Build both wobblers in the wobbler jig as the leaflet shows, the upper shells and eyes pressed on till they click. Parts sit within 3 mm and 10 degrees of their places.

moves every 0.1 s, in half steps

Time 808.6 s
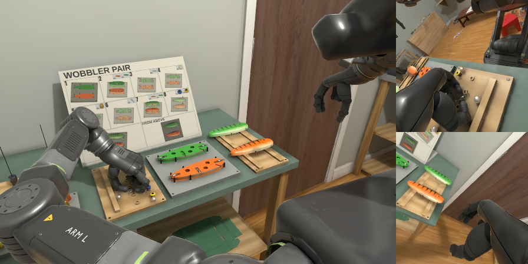C529 R590578419500600500465500594054t515512624i524581625m506582626r490540566l478540559e672551373 L455623390507600499402507516009t517470606i518436608m506457574r490459566l479461560e438578323

hold
Li500505500
Li501505500
Lt500499500i501505500
Lt500499500i501506500
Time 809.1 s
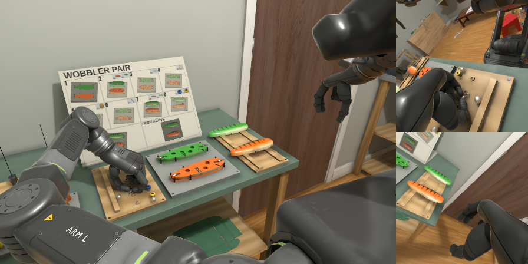C529 R591578419500600500465500594054t515512624i524581625m506582626r490540566l478540559e672551373 L455623390507600499402507516000t517465606i519443608m506457574r490459566l479461560e438578323

Lt500498500i500506499
Lt500497500i500505499
Lt500500499i500501499
Lt501498498i501503497m500500498r500500498l500500499
Li501504497m500500497r500500497l501500497
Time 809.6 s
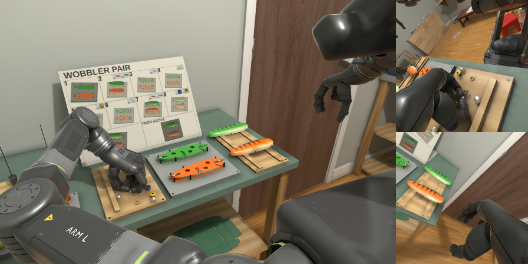C529 R591578419500600500465500594054t515512624i524581625m506582626r490540566l478540559e672551373 L455623390507600499402507516000t517464606i519446608m506457574r490459566l478461559e438578323

Li501503499m500500497
Lm500500497r500500497
Lm500500497r500500497l500499498
hold
L500496496m500499498r500499498
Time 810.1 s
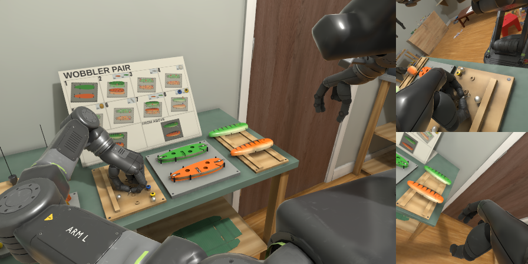C529 R591578419500600500465500594054t515512624i524581625m506582626r490540566l478540559e672551373 L455623390507600499402507516000t518464606i519446608m506457568r490459561l479460555e438578323

L500488496l500500499
L501476498500498500500t500497499i500504498m500499499r500499498
L506456505501490503500t500496499m500500498l500499498
L518442519501482503500t500497499i500503498m500500499
L541450545503474503500t500498499l501500500e509476519
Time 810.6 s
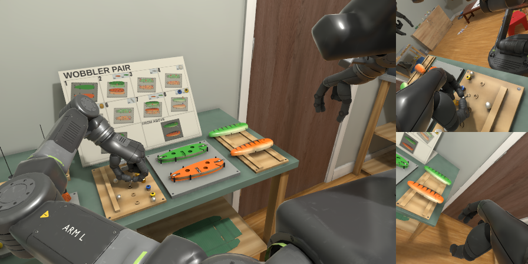C529 R590578419500600500465500594054t515512624i524581625m506582626r490540566l478540559e672551373 L458614393506600500400506507000t518464606i519447608m506456566r490458559l478459553e437575323

L562466571503468503500m500500501r500500501e521480536
L573484585503464503500e529488547
L574494587503462503500
L574498587502462505500
L575500586502462505500t500497499
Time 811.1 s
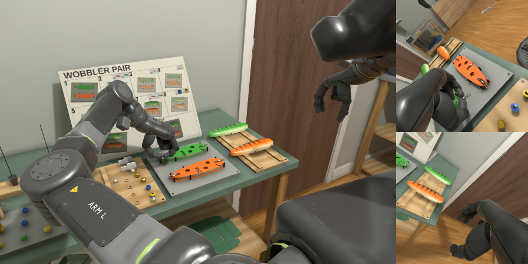C529 R590578419500600500465500594054t515512624i524581625m506582626r490540566l478540559e672551373 L474611413502600502402502478000t518465606i519447608m506456567r490458560l479460554e445572334

L572504582503464503500t500496499i501504498m500500499r500500499
L564510576503466503500l500499499e549494547
L544518553503476503500t500496498m500500498r499499498e536498532
L524522529501484503500l500499498
L509518509
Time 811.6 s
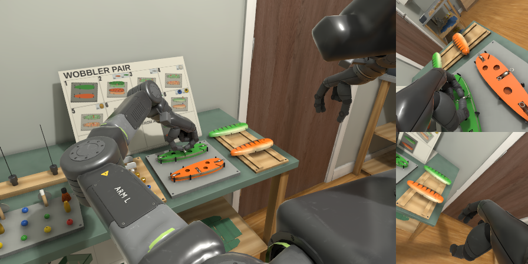C529 R591578419500600499465500594054t515512624i524581625m506582626r490540566l478540559e672551373 L488615430498600502411499454000t517464606i519447608m506456565r490458558l479459553e455572344

Lt500497499i500503498
L497500497503500499500t500498499m500500501r500500501l500501501
Lm500500502r500501501l500501502
Lr500501502
L501502498495498497500m500500502
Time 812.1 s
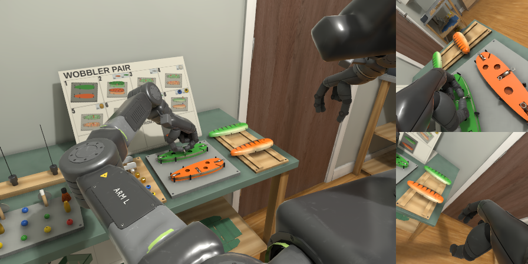C529 R591578419500600500465500594054t515512624i524581625m506582626r490540566l478540559e672551373 L488616430499600503411500454000t517464606i519447608m506456567r490459560l478460554e455572344

L498510499482496492500
L498514499481494489500
L500512500488496492500
L499506497495498497500
L500502496
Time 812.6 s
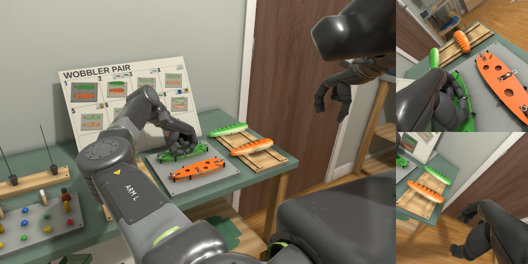C529 R591578419500600500465500594054t515512624i524581625m506582626r490540566l478540559e672551373 L488619430505599491413500451000t517464606i519447608m506456568r490459560l478460554e460574348

hold
hold
hold
hold
hold
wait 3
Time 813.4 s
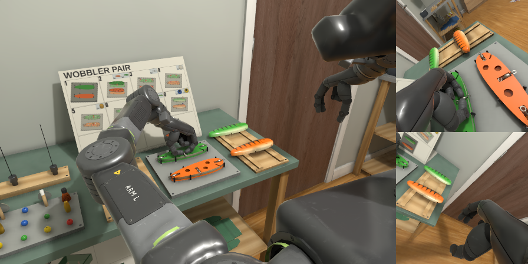C529 R591578419500600500465500594054t515512624i524581625m506582626r490540566l478540559e672551373 L488619429505599491413500451000t517465606i519447608m506456568r490459560l478460554e460574348

hold
Lt500499500i500501500
Lt500501500i500499500
hold
Lt500502500i500498500
Lt500503500i499497500
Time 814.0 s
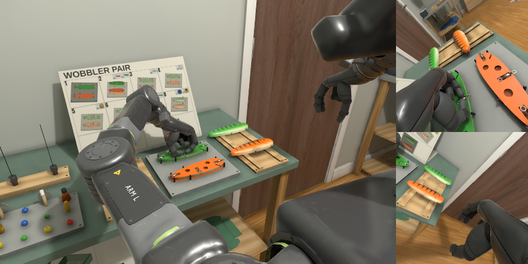C529 R591578419500600500465500594054t515512624i524581625m506582626r490540566l478540559e672551373 L488619429505599491413500451000t517466606i519446608m506456568r490459560l478460554e460574348

L499498497t500505500i499495500
Li499495500
Lt500502500i499495500
Lt500499500i499497501
Lt500498500
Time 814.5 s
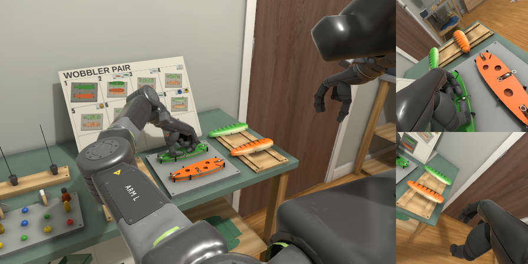C529 R591578419500600500465500594054t515512624i524581625m506582626r490540566l478540559e672551373 L488619429505599491413500451007t517470606i518440607m506456568r490459560l478460554e460574348

Li499498500m500500507r500501506l501501505
Lt500499500i500498500
Lm500500505
hold
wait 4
L497498497
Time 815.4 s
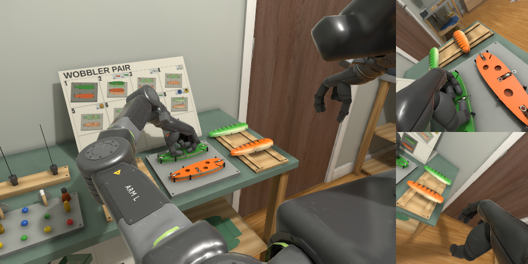C529 R591578419500600500465500594054t515512624i524581625m506582626r490540566l478540559e672551373 L488619430505599491413500451006t517468606i518438608m507456574r490460566l479461559e460574348

Li499500501
hold
Li499501501
hold
Li500501500
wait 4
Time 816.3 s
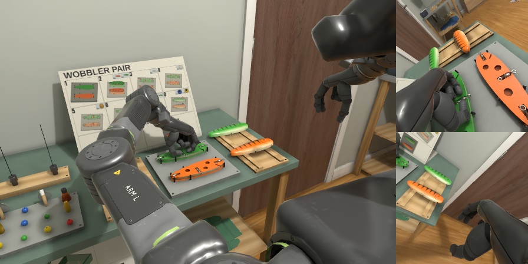C529 R591578419500600500465500594054t515512624i524581625m506582626r490540566l478540559e672551373 L488619429505599491413500451005t517468606i518439608m507456574r490460566l479461559e460574348

hold
hold
hold
hold
hold
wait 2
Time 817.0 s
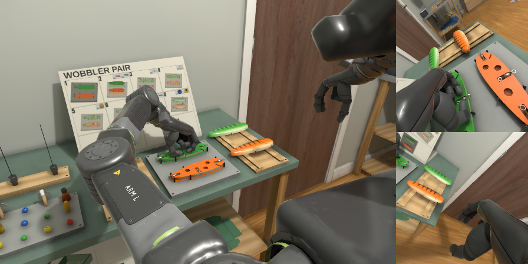C529 R591578419500600500465500594054t515512624i524581625m506582626r490540566l478540559e672551373 L488619429505599491413500451005t517468606i518439608m507456574r490460566l479461559e460574348

hold
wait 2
L500488496502500501500
L500474496505500503500
L500454496509500504500
L500444496511500505500
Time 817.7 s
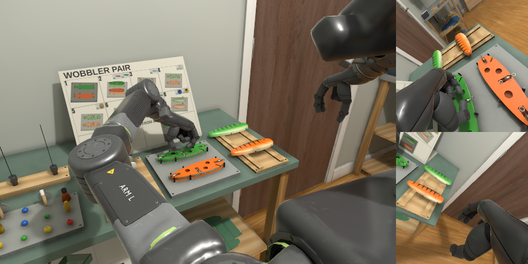C529 R591578419500600500465500594054t515512624i524581625m506582626r490540566l478540559e672551373 L488613429502600495413500451005t517468606i518439608m507456574r490460566l479461559e458572346

L502450496511500505500
L499464497507500503500e492476494
L499480497504500502500e498484499
hold
hold
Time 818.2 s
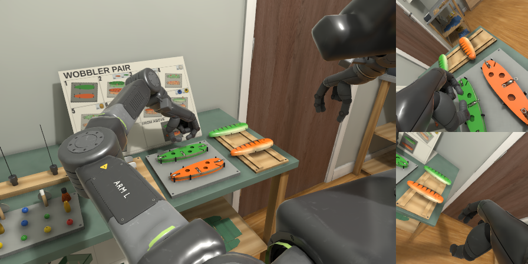C529 R591578419500600500465500594054t515512624i524581625m506582626r490540566l478540559e672551373 L488607429500600500413500451005t517468606i518439608m507456574r490460566l479461559e456567344

hold
hold
Lt504498501i500497502m500500501
Lt524487502i498483509m499498517r500501505l500500501
Lt541470495i501447507m497473545r499491534l500501513
Lt543454482i505430493m497421545r494449554l493479540
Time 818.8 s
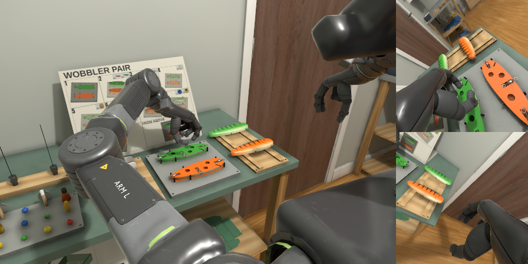C529 R591578419500600500465500594054t515512624i524581625m506582626r490540566l478540559e672551373 L488607429500600500413500451010t549450607i516405619m505447607r489459586l479462567e456567344

Lt524447470i507439481m499400516r493405533l483438539
Lt500453469i509467481m501416483r494404498l481421515
Lt491472479i506488490l484438490
Lt493489491i502501501m500488490
Lt498507506i494523519m499519513r500504503l498495495
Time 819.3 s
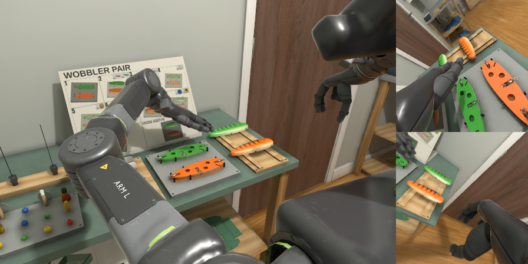C529 R591578419500600500465500594054t515512624i524581625m506582626r490540566l478540559e672551373 L488607429500600500413500451029t559397573i526358599m504348603r483357600l458382590e456567344

Lt495522514i490555529m499569521r502544521l502519511
Lt483536514i492580522m501600489r505589505l513561508
Lt470544504i497570508m503583460r507591467l518575483
Lt470538495m502542455r506559450l515558462
Lt478525493i501516497l509522464
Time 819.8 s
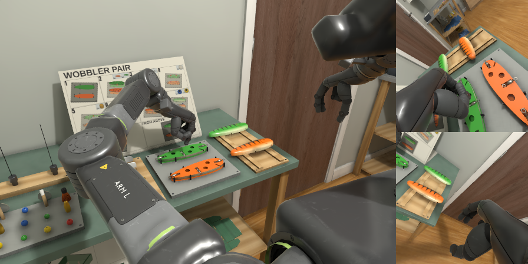C529 R591578419500600500465500594054t515512624i524581625m506582626r490540566l478540559e672551373 L488607429500600500413500451000t533443585i517446626m506455585r490458583l474458580e456567344

Lt490511497i500506498l504503483
Lt496503498m500500495r500500494l501501494
L499492497500498500500t498502499m500500495r500499495l500500496
L500482496501492498500i500502499
L496478494503478495500i500503499l500499498
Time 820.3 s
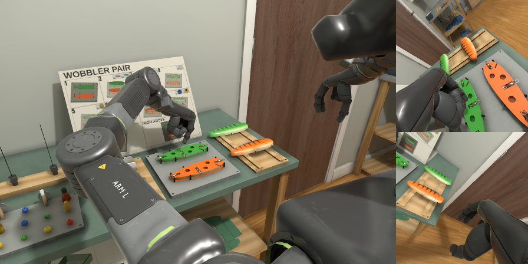C529 R591578419500600499465500594054t515512624i524581625m506582626r490540566l478540559e672551373 L488605429501600500415501447000t521455581i517453624m506457574r490460566l477461560e455567344

L493486490504456491500
L492498490505442489500
L492508490508434488500e448496445
L495512491510432487500e456486448
L497512492512432488500e467482456
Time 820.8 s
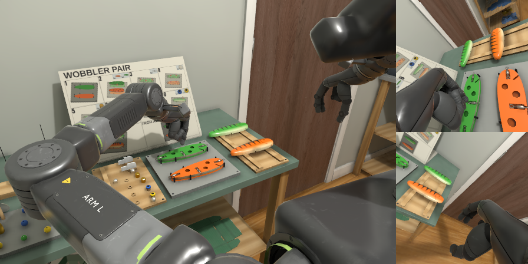C529 R591578419500600500465500594054t515512624i524581625m506582626r490540566l478540559e672552373 L487606428508599510456512411000t521456580i518455623m506457574r490459566l477461560e443565331

L501510494511434490500e480494471
L503510495512434492500e488510483
L503516495512432492500e496520498
L500514496515432496500
L502512496516432499500
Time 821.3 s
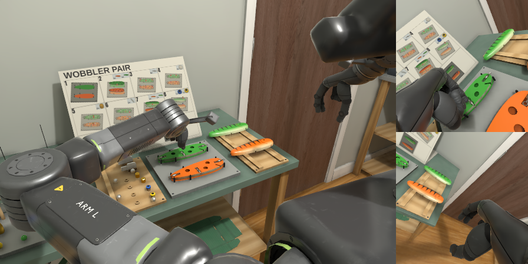C529 R591578419500600500465500594054t515512624i524581625m506582626r490540566l478540559e672551373 L487610427503597525513524404000t521456580i518455623m506457574r490459566l477461560e440567328

L503508497516436499500
L503508499513444500500
L500510500508462502500
L499510497504478502500
L499506497502490501500
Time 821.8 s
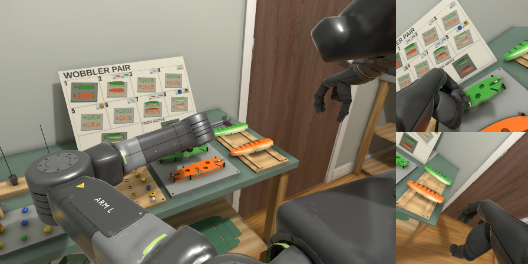C529 R591578419500600500465500594054t515512624i524581625m506582626r490540566l478540559e672551373 L487613427493594533546532417000t521456580i518455623m506457574r490459566l477461560e445572335

L499500497
hold
hold
L508502506e510494511
L515504511
L514508509
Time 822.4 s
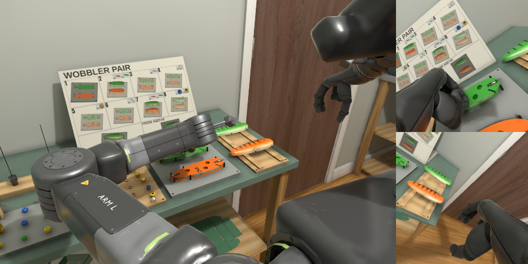C529 R591578419500600500465500594054t515512624i524581625m506582626r490540566l478540559e672551373 L489613429492594533546532418000t521456580i518455623m506457574r490459566l477461560e447572337

L504510502
hold
L495500496
L495498496
L494498495
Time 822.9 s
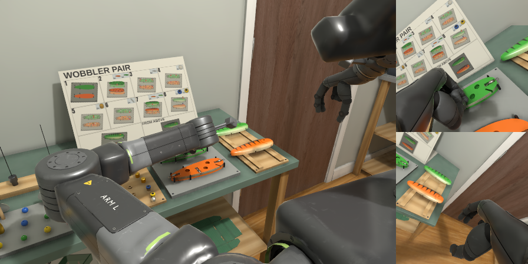C529 R591578419500600500465500594054t515512624i524581625m506582626r490540566l478540559e672551373 L489615429492594533546532418000t521456580i518455623m506457574r490459566l477461560e448573337

L494498495
Li500499501
L495498496i500499501
hold
L499496497i499497501
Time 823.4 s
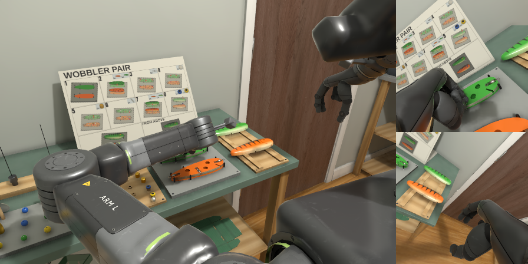C529 R591578419500600500465500594054t515512624i524581625m506582626r490540566l478540559e672551373 L489615429493594533546532417000t521456580i518455624m506457574r490459566l477461560e447573336

L500494500i499496501
L495490496
L493488492
L490492489i500498501
L492498490i500498501
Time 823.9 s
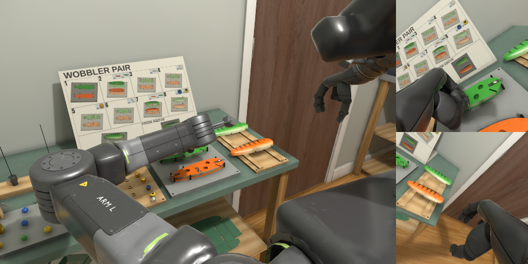C529 R591578419500600500465500594054t515512624i524581625m506582626r490540566l478540559e672551373 L487613428492594533547532418000t521456580i517453624m506457574r490459566l477461560e446572335

L493502492
L495504496
hold
L500502500
hold
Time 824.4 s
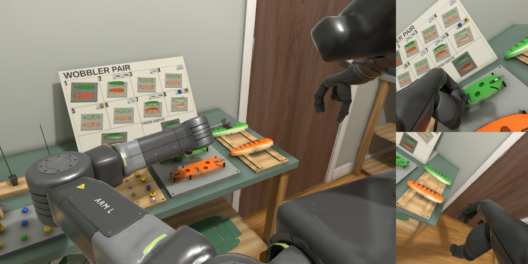C529 R591578419500600500465500594054t515512624i524581625m506582626r490540566l478540559e672551373 L487614427492594533546532418000t521456580i517452625m506457574r490459566l477461560e445573335

L503498499
L504498500
Li500501500
L503498499
L503498499
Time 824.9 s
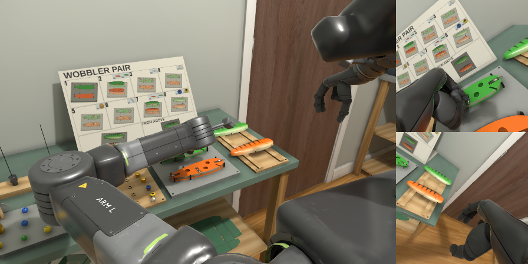C529 R591578419500600500465500594054t515512624i524581625m506582626r490540566l478540559e672551373 L488614428492594533546532418000t521456580i518452624m506457574r490459566l477461560e446573335

L504498500i499500500
L504498502
hold
L501494498
L497490497i499499500
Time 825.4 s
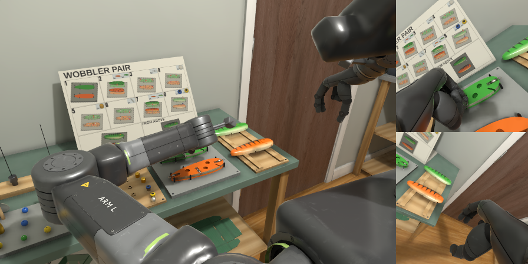C529 R591578419500600500465500594054t515512624i524581625m506582626r490540566l478540559e672551373 L488614428492594532546532418000t521456580i517453624m506457574r490459566l477461560e447573336

L495486496
Li500499500
hold
Li500498501
Li500498501
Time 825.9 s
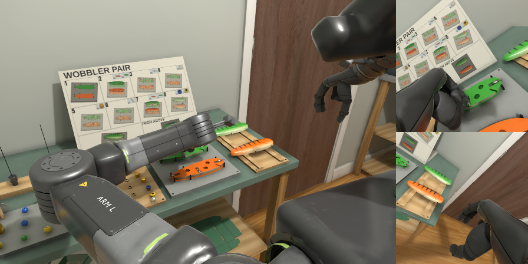C529 R591578419500600500465500594054t515512624i524581625m506582626r490540566l478540559e672551373 L488613428492594533546532418000t521456580i518454624m506457574r490459566l477461560e446572336

hold
L504498502
L511502505
L513508506
L505510503
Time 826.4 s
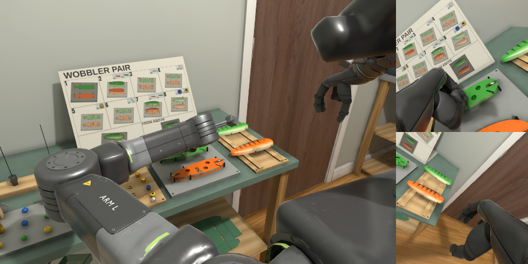C529 R591578419500600500465500594054t515512624i524581625m506582626r490540566l478540559e672551373 L490614429492594533546532417000t521456580i518452625m506457574r490459566l477461560e448573337

L498508499
Le500496500
L495500496
L494496495
L494498495
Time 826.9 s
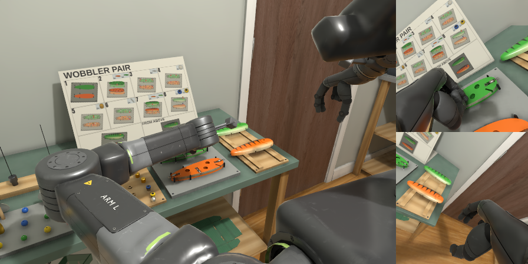C529 R591578419500600500465500594054t515512624i524581625m506582626r490540566l478540559e672551373 L489615429492594533546532418000t521456580i518452625m506457574r490459566l477461560e447573337

L495498496
L495498496
hold
L501496498
L503496499
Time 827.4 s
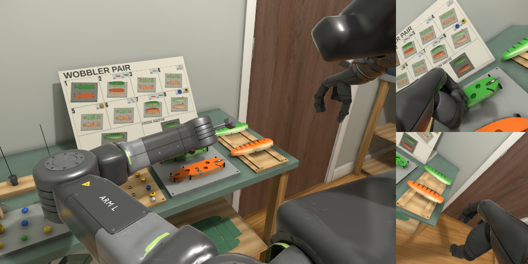C529 R591578419500600500465500594054t515512624i524581625m506582626r490540566l478540559e672551373 L489615429492594533546532418000t521456580i518452625m506457574r490459566l477461560e447573336

L501492498i499500500
L495488496
L491488491
L487496490
L491502491
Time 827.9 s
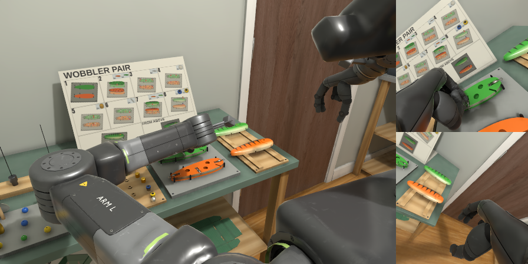C529 R591578419500600500465500594054t515512624i524581625m506582626r490540566l478540559e672551373 L488613428492594533546532418000t521456580i517452625m506457574r490459566l477461560e446572335

L494504493
L497502497
L499502497
L501500498
L503500499
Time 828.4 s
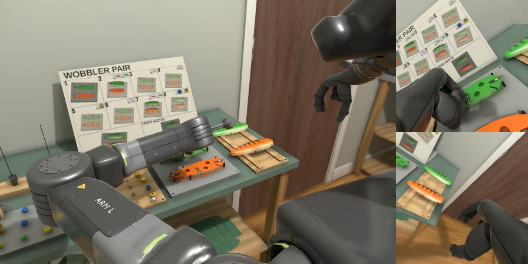C529 R591578419500600500465500594054t515512624i524581625m506582626r490540566l478540559e672551373 L487614427492594533546532418000t521456580i517452625m506457574r490459566l477461560e446573335

L503498499
L503498499
L504498502
L504498502
L504498500
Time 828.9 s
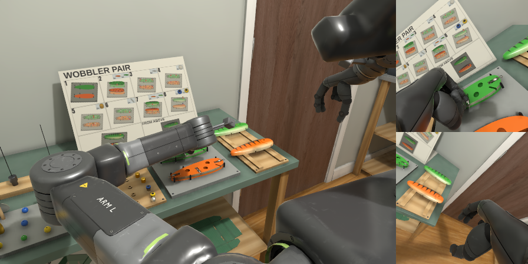C529 R591578419500600500465500594054t515512624i524581625m506582626r490540566l478540559e672551373 L488614428492594533546532418000t521456580i517452625m506457574r490459566l477461560e446573336

L504498500
hold
L501496498
L499492497
L497488497
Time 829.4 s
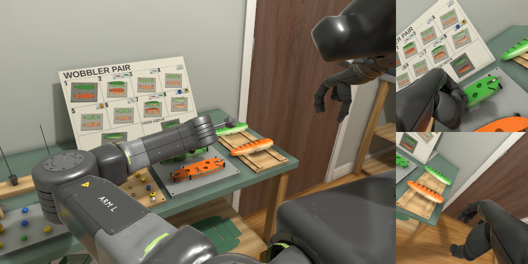C529 R591578419500600500465500594054t515512624i524581625m506582626r490540566l478540559e672551373 L489614428492594533546532418000t521456580i517452625m506457574r490459566l477461560e447573336

L495488496
hold
hold
hold
L507500503
L514504509500498500500
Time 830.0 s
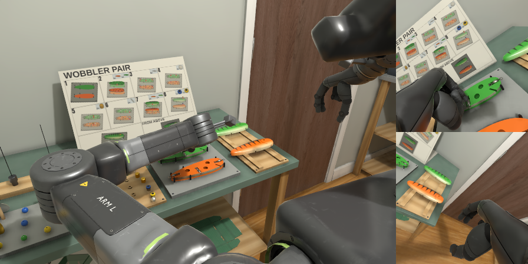C529 R591578419500600500465500594054t515512624i524581625m506582626r490540566l478540559e672551373 L488613428492594533546532418000t521456580i517452625m506457574r490459566l477461560e447572336

L512508508
L502508501e505498504
L497504497
L495500496
L495500496
